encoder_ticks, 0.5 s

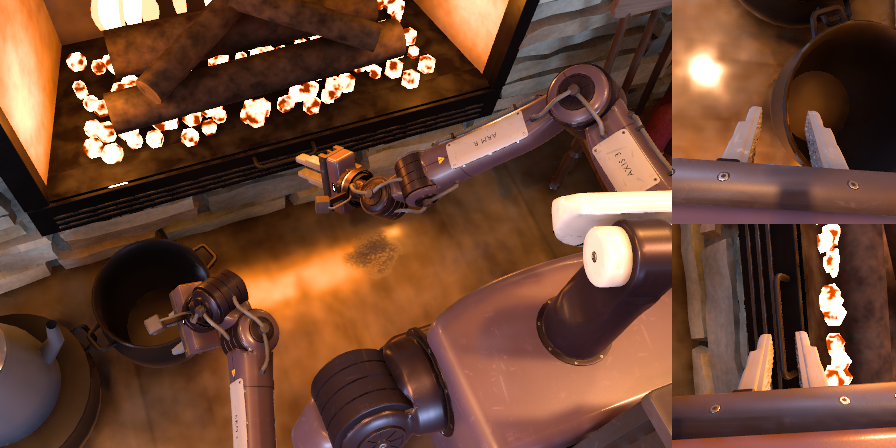R joints 94 5 -133 88 -3 -44 52, 619 109 283, 78 42 -47, 51 0 86, 20. L joints -19 31 -1 120 39 -92 67, 392 422 224, 16 42 -89, 98 0 17, 40. Torso joints 125. Camera -69 365 1415, 43 -21 -88, -34 -94 6
3120,2101,535,3045,2015,1547,2642,20,1829,2398,2034,3412,2494,997,2812,40,125

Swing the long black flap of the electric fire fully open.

3120,2100,535,3045,2014,1547,2643,20,1830,2397,2035,3412,2495,997,2808,40,120
